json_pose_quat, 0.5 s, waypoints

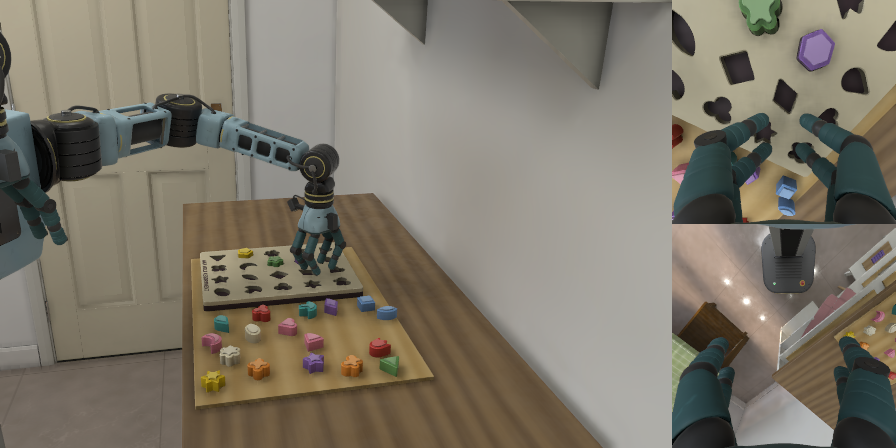R 283 -37 1220, 0 0 -100, 0 100 0, 112, tips 19 -66 131, 19 66 131, -19 66 131, -19 -66 131. L 337 604 962, -1 0 -100, 29 96 0, 31, tips 18 24 130, 19 -23 130, -19 -21 130, -19 21 130. Base. Camera 943 -433 1513, -45 82 -36, 88 48 2
{"right": {"position": [0.283, -0.037, 1.220], "rotation": [0.001, 0.000, -1.000, 0.001], "gripper": 0.112, "thumb": [0.019, -0.066, 0.131], "index": [0.019, 0.066, 0.131], "middle": [-0.019, 0.066, 0.131], "ring": [-0.019, -0.066, 0.131]}, "left": {"position": [0.337, 0.604, 0.962], "rotation": [0.004, -0.146, -0.989, -0.001], "gripper": 0.031, "thumb": [0.018, 0.024, 0.130], "index": [0.019, -0.023, 0.130], "middle": [-0.019, -0.021, 0.130], "ring": [-0.019, 0.021, 0.130]}, "base": [0.000, 0.000, 0.000]}

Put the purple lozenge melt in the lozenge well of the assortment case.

{"right": {"rotation": [0.001, 0.000, -1.000, 0.000]}, "left": {"position": [0.431, 0.524, 0.952], "rotation": [0.004, -0.004, -1.000, 0.000], "thumb": [0.018, 0.024, 0.131], "index": [0.019, -0.024, 0.132], "middle": [-0.019, -0.023, 0.131], "ring": [-0.019, 0.023, 0.131]}}
